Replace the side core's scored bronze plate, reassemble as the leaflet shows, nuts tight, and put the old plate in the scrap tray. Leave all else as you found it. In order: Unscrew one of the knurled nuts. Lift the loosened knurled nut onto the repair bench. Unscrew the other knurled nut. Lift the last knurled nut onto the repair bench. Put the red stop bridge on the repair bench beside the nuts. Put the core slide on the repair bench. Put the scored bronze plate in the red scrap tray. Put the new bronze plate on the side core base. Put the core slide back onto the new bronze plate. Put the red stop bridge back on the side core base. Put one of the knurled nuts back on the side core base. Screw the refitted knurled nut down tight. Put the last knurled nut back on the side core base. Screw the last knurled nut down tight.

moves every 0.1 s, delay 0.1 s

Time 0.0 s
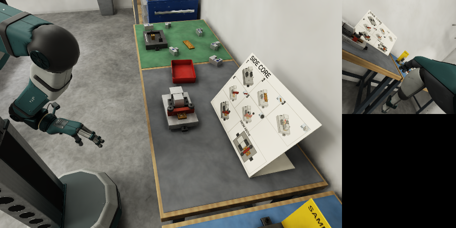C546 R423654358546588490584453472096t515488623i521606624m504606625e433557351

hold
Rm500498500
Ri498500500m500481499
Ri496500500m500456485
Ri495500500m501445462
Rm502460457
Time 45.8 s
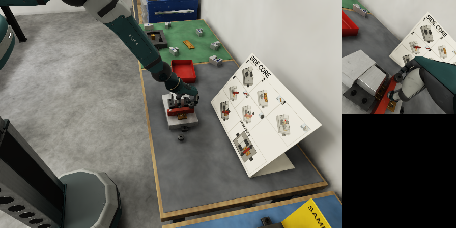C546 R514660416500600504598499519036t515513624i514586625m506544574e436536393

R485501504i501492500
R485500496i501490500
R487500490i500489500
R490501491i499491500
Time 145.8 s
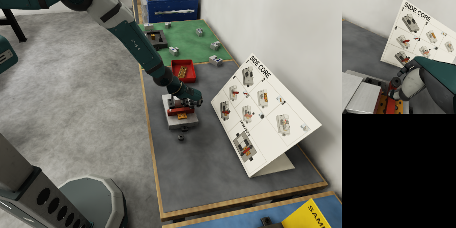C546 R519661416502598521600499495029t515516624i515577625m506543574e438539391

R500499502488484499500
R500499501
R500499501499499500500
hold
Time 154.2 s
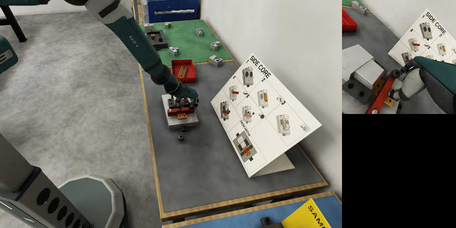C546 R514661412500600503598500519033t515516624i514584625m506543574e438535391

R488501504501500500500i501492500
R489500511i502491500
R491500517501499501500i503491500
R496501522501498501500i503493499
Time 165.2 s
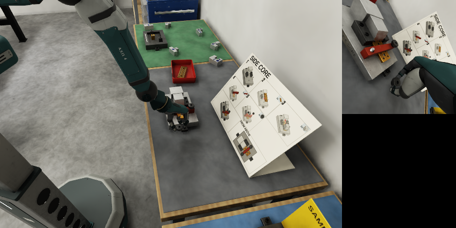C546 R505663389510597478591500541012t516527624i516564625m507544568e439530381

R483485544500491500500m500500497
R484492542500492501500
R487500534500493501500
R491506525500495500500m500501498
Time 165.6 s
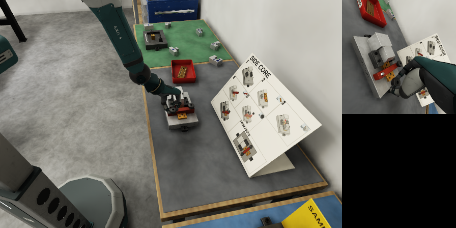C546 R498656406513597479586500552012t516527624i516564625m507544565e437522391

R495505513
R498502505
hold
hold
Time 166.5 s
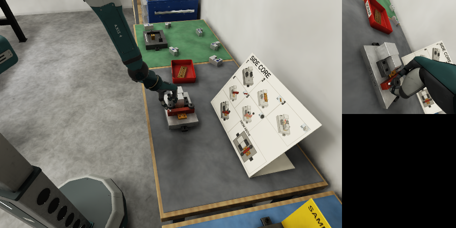C546 R496658413514597480583499556013t516527624i516564625m507545563e436524395

R500505500
R499504500
R500503500501501501500
R501501499506509504500
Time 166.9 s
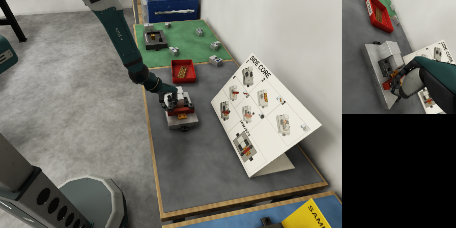C546 R496661413514597480583500555012t516527624i516564625m507545563e436526395

R502500498511517506500
R502500498514521507500
R502500497515522506500
R501500496515522504500
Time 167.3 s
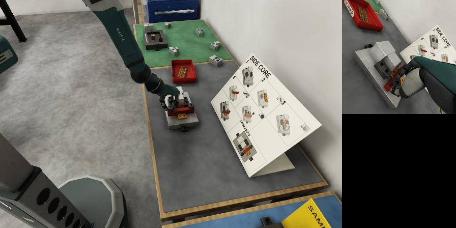C546 R496661413502600494594500534013t515526624i516564625m507545563e437526394

R501501496515522503500
R500501496516522502500
R499501496517522501500
R499501496517522499500
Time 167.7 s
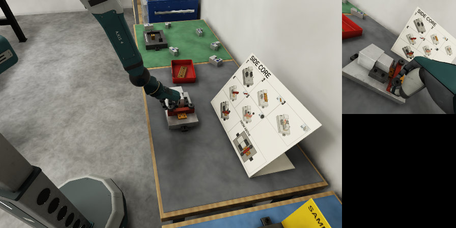C546 R496661412500599516600500502013t515526624i516564625m507545563e437527392

R499502496517521498500t503513497i501489497
R498502497518520497500
R498502497517518496500
R498502498511512497500
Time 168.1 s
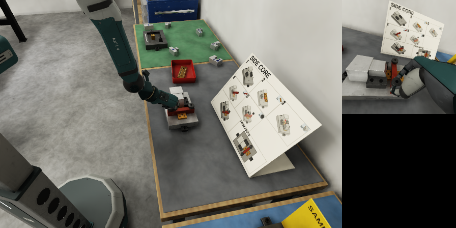C546 R496661412511591539596500472012t515527624i515564625m507545563e438529391

R499501499
hold
R500500500500500500500
Rt502509498i501491498
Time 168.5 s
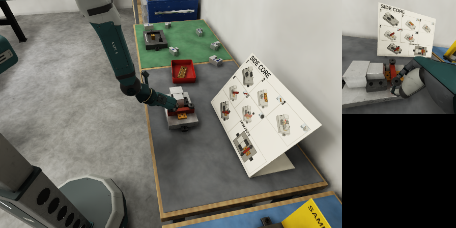C546 R496661411516588545594500466012t516527624i515564625m507545563e438531390

Rt500503499i500497499
R500501500t500499500i500501500
Rt500497500i500503500
Rt500495500i500505500
Rt500489500i500512500m500499505
Rt500493500i500510500m500498507
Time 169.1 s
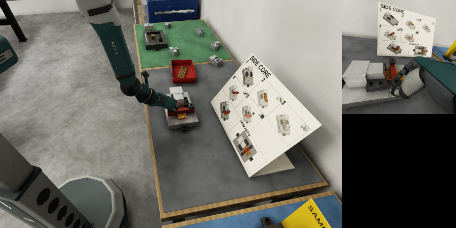C546 R496661411516588545594501466017t516523624i515567625m507545563e438531390

Ri500506500m500498507
Rm499500506
Rm499501504
R500499500498498500500m500501503
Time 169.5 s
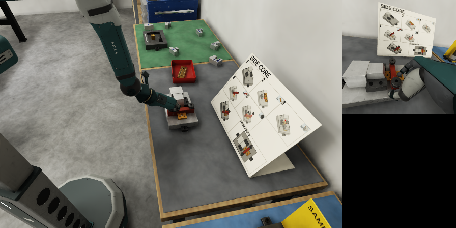C546 R496661411516588545594501466028t515516624i515577625m507542571e438531390

R500498502491491502500
R501496503484483504500m500500501
R502496504480478504500
R501498504479475503500
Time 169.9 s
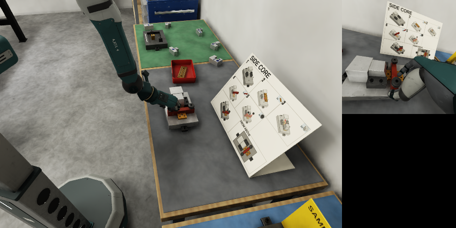C546 R496661412509593535597500478029t515516624i515577625m506543574e438529391

R500499504480474501500
R501499503482476500500
R500499502489484499500
hold
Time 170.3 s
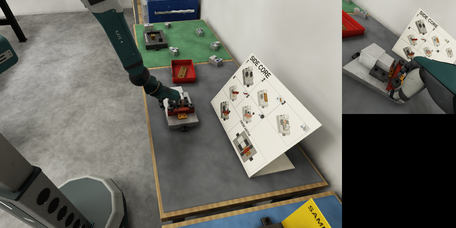C546 R496660412499600508599500513029t515516624i515577625m506543574e437526392

R500500501499499500500
hold
hold
R490499492
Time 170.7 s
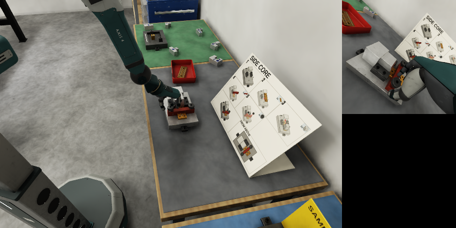C546 R496660412499600504598500519029t515516624i515577625m506543574e437526393

R481499485499500500500
R481500485499500500500
R486501490499500500500
R487501496500500500500i501494500
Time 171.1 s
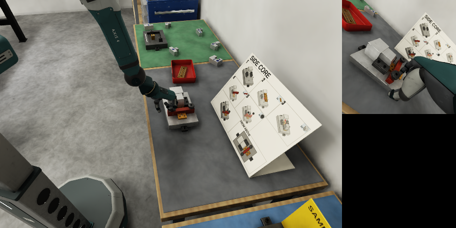C546 R491660408500600503598500519031t515516624i515583625m506543574e437524391

R486501502i501492500
R486501508501500501500i502491500
R489501513502500501500
R495500518i503494500
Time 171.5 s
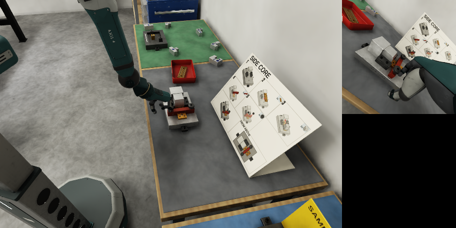C546 R486660407499600503598500518030t515516624i513579625m506543574e437522391

R500501521502499500500
R506501518
R511501512i501505501
R513500505i500507501
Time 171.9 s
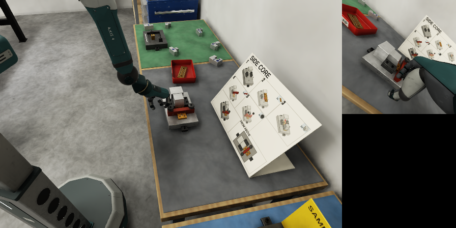C546 R485660413499600506598500519025t515516624i516570625m506543574e436523395

R513500499i499509501
R512500493499500500500i498509500
R510500488498500500500i498507500
R505500484i498505500
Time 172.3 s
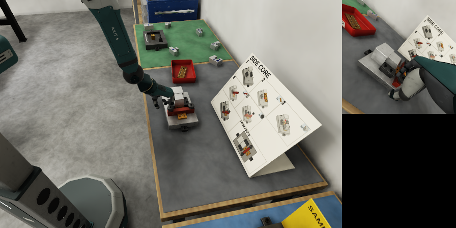C546 R490660414499600505598500519028t515517624i518576626m506543574e436524395

R500500482498501500500i498500500
R495500485i498496499
R490500489i498493499
R487501495i499491499
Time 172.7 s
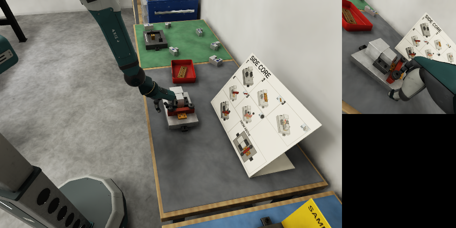C546 R490660408499600503598500519033t515516624i515585625m506543574e437524391

R486501500i500490500
R487500507501500500500i502489500
R489500514502499500500i502489500
R495500519502499500500i502494500
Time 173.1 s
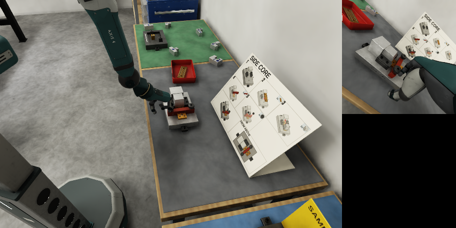C546 R486660407499600504598500518030t515516624i513579625m506543574e437523391

R501501519502499501500
R507501515i501503501
R511501510i501505501
R513500505i500508501
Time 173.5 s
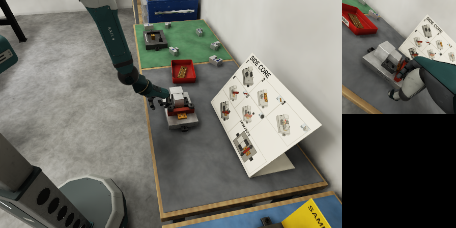C546 R485660413499600506598500519025t515516624i516569625m506543574e436523395

R514500500i499510501
R513500493499500499500i499510501
R510500487498500499500i498509500
R505500483i498506500
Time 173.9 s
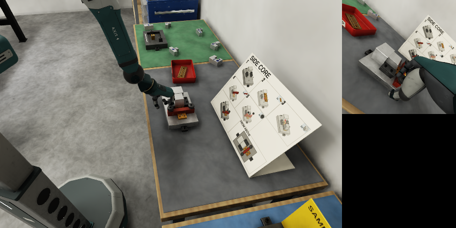C546 R490661414499600505598500520028t515517624i517576626m506543574e436524395

R500501481498501500500i498501500
R495501485i498496500
R491500490i498493500
R488500495i499492500
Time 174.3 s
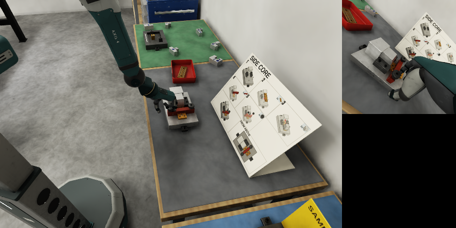C546 R490661408500600503598500519033t515516624i515585626m506543574e437524391

R486500500i500490499
R487500506501500500500i502489499
R489500514502500501500i503489499
R495500519502499501500i502494500
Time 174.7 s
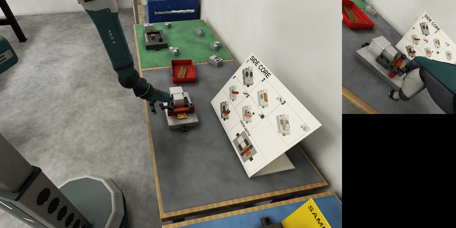C546 R486661407499600503598500518030t515516624i513579625m506543574e437523391

R501501520502499500500
R507501516i501503501
R512501510i501505501
R514500504i500507501
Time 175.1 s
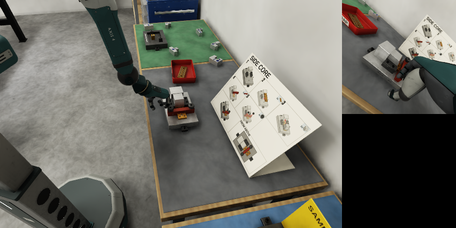C546 R485661413499600506598500519025t515516624i516570624m506543574e436523395

R515500500i499509501
R521500495499500500500i498510501
R525501491498500500500i498509501
R518501492
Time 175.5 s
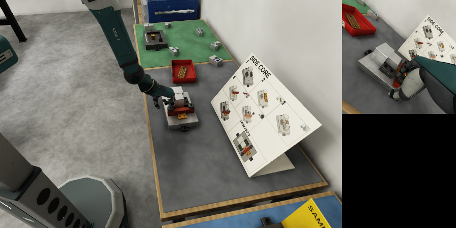C546 R491661414499600505598500519028t515517624i517576626m506543574e436525395

Ri500499499
R501499499i500497499
hold
hold
